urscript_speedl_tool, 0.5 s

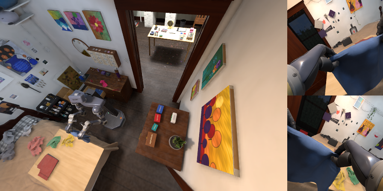R -1211 1444 198, 0 83 -56, -32 -53 -79, 1, tips 20 43 123, 16 61 126, 4 58 124, -12 53 121, -28 54 109. L -1036 1444 126, -39 83 -40, 32 53 79, 2, tips 18 -43 122, 24 -61 126, 5 -59 126, -13 -53 122, -27 -54 109. Base. Camera 1782, -7 88 47, 100 8 0

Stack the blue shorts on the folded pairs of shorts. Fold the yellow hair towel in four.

speedl(in_tool([-0.001, 0.001, 0.001, 0.00, 0.00, 0.00]), a=5) # right
rq_move(255) # right
set_thumb([0.000, 0.000, 0.000]) # right
set_index([0.000, 0.000, 0.000]) # right
set_middle([0.000, 0.000, 0.000]) # right
set_ring([0.000, 0.000, 0.000]) # right
set_little([0.000, 0.000, 0.000]) # right
speedl(in_tool([0.001, -0.001, 0.001, 0.00, 0.00, 0.00]), a=5) # left
rq_move(255) # left
set_thumb([0.000, 0.000, 0.000]) # left
set_index([0.000, 0.000, 0.000]) # left
set_middle([0.000, 0.000, 0.000]) # left
set_ring([0.000, 0.000, 0.000]) # left
set_little([0.000, 0.000, 0.000]) # left
set_base([0.001, 0.000, 0.000])
